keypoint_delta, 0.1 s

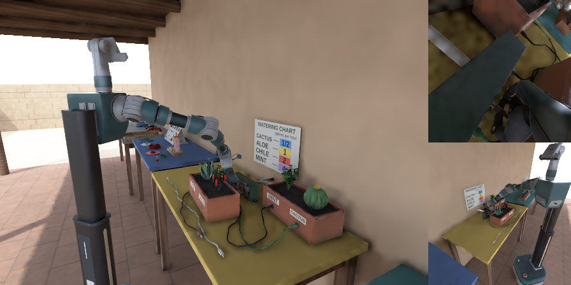R 96 597 1303, -13 97 22, 48 26 -84, 1, tips 18 34 106, 19 57 107, 6 45 62, -10 43 56, -22 42 51. Base. Camera 626, 0 23 97, 100 1 0

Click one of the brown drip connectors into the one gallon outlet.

R501501502503501497498499504t501514492i502486491m500500500r500500500l500500500 B500500500
